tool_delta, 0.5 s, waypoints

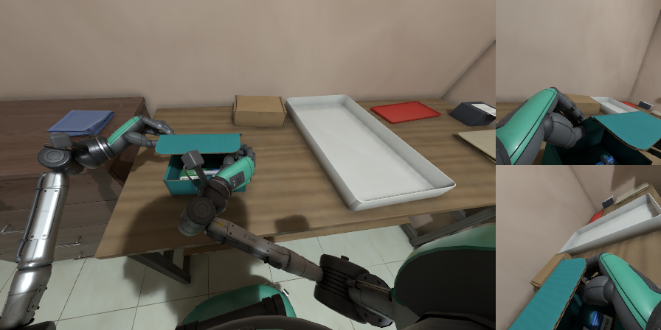R -28 322 338, -23 29 93, 97 -5 25, 1, tips 16 52 121, 21 70 124, 4 66 125, -12 62 121, -28 67 109. L -200 297 359, 90 41 15, -4 44 -90, 1, tips 13 -35 124, 21 -49 125, 4 -53 122, -12 -54 120, -27 -57 109. Base. Head -14 40. Camera 1271, 3 75 66, 100 -4 0

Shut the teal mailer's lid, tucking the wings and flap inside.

R498508505501499500502t500499500i500501500m500501500r500502500l500500500 L499501503499500500499t504479493i499511495m500503499r499500500l500500500 B500500500 E499500
